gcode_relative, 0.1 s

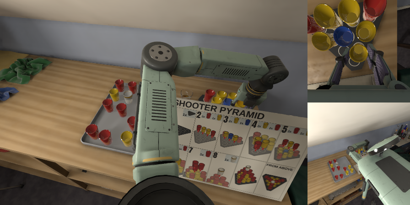R 721 -275 76, 17 -4 -98, -21 -98 0, 46. Base. Head 12 48. Camera 233 16 585, 66 14 -74, 21 -98 0

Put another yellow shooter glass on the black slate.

G91 G1 X0.4 Y-0.2 Z-1.6 A0.0 B0.0 C0.0 S38.2
